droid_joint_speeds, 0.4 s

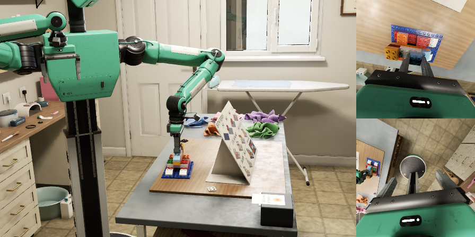R joints 111 41 -84 126 -65 96 -93, 403 -130 1348, 0 0 -100, 0 -100 0, 110. L joints 45 79 -85 132 56 -67 -62, 329 355 963, 0 -1 -100, 86 -51 1, 31. Torso joints 832. Base. Camera 1979 -308 1604, -89 36 -27, 39 92 -3

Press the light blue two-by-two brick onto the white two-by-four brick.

[0.00, 0.00, 0.00, 0.00, 0.00, 0.00, 0.00, 0.00, -0.01, 0.00, 0.00, -0.02, -0.01, 0.01, -0.01, 0.81, 0.000, 0.000, 0.000, 0.000]
